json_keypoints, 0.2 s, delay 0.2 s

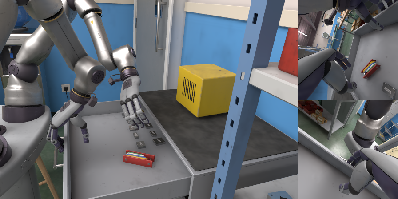R 277 -91 72, 19 5 -98, -95 -25 -20, 64, tips 16 11 137, 26 92 138, 6 92 138, -15 91 134. L 500 -60 140, 47 -23 -85, 26 96 -11, 51, tips 17 -18 137, 26 -85 138, 5 -85 138, -15 -86 134. Camera 466 -740 525, 8 91 -41, 100 -7 4
{"right": {"points": [254.4, -97.1, 189.8, 317.3, -80.3, 80.5, 237.2, -101.1, 63.8], "thumb": [16.3, 11.0, 137.0], "index": [26.2, 91.5, 137.7], "middle": [5.5, 92.3, 137.6], "ring": [-15.3, 90.6, 134.1]}, "left": {"points": [442.6, -31.7, 242.0, 509.0, -25.8, 136.1, 490.2, -93.5, 144.2], "thumb": [16.8, -18.0, 136.6], "index": [25.5, -84.8, 138.2], "middle": [5.5, -85.4, 137.8], "ring": [-14.9, -85.5, 133.6]}}

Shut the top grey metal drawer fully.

{"right": {"points": [314.3, -81.4, 189.5, 400.0, -58.6, 97.0, 319.8, -79.7, 61.5], "thumb": [16.4, 7.9, 137.0], "index": [26.8, 93.2, 138.4], "middle": [5.5, 94.4, 137.5], "ring": [-15.6, 95.6, 134.1]}, "left": {"points": [452.6, 52.1, 258.6, 522.6, 84.8, 152.0, 511.2, -21.9, 166.8], "thumb": [16.7, 1.7, 136.7], "index": [27.7, -103.1, 138.2], "middle": [5.5, -103.7, 137.8], "ring": [-16.1, -103.8, 133.7]}}
